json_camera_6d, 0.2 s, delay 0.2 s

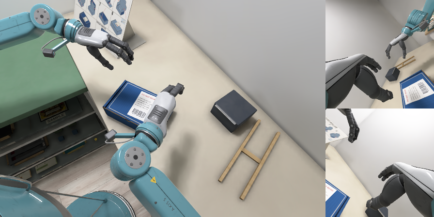R 23 -12 517, 30 -9 95, 39 -89 -21, 73, tips 16 3 125, 21 90 126, 4 91 125. L -138 -143 559, 54 55 64, -80 10 59, 72, tips 15 -3 124, 21 -90 126, 4 -91 125. Base. Camera 644, 2 -51 -86
{"right": {"position": [0.023, -0.012, 0.517], "rotation": [-0.867, -0.438, 0.238, 0.394, -0.895, -0.210], "gripper": 0.073, "thumb": [0.016, 0.003, 0.125], "index": [0.021, 0.090, 0.126], "middle": [0.004, 0.091, 0.125]}, "left": {"position": [-0.138, -0.143, 0.559], "rotation": [-0.256, 0.831, -0.493, -0.803, 0.101, 0.587], "gripper": 0.072, "thumb": [0.015, -0.003, 0.124], "index": [0.021, -0.090, 0.126], "middle": [0.004, -0.091, 0.125]}, "base": [0.000, 0.000, 0.000]}

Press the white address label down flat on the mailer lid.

{"done": true}
